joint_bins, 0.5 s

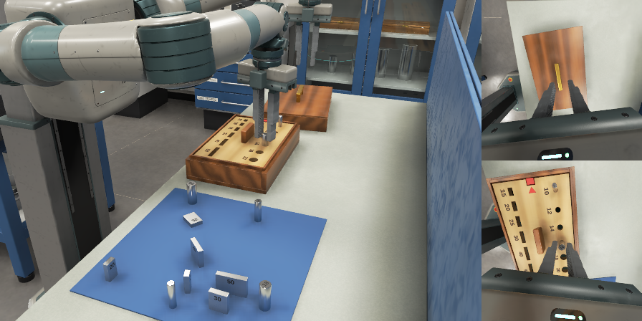R joints 98 17 -92 107 -82 88 15, 526 4 83, 0 0 -100, 96 -28 0, 23. L joints 112 65 -97 109 -77 99 -39, 531 403 164, 0 0 -100, 99 11 0, 32. Torso joints 637. Base. Camera 788 -891 484, -30 84 -45, 94 34 0

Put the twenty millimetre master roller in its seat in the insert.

142 158 135 157 145 135 128 71 128 128 128 128 128 128 128 63 128 128 128 128
